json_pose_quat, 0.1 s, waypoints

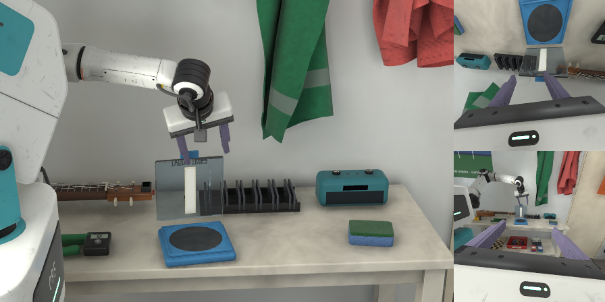R 441 -84 248, -1 100 -7, 100 0 -9, 128. L 370 614 209, 11 61 -79, -97 -11 -22, 74. Camera 327 -869 779, 6 93 -36, 100 -6 0
{"right": {"position": [0.441, -0.084, 0.248], "rotation": [0.506, -0.537, -0.496, -0.457], "gripper": 0.128}, "left": {"position": [0.370, 0.614, 0.209], "rotation": [0.286, -0.728, 0.602, 0.160], "gripper": 0.074}}

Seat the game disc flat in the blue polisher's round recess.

{"left": {"position": [0.373, 0.634, 0.234], "rotation": [0.266, -0.713, 0.622, 0.184], "gripper": 0.042}}
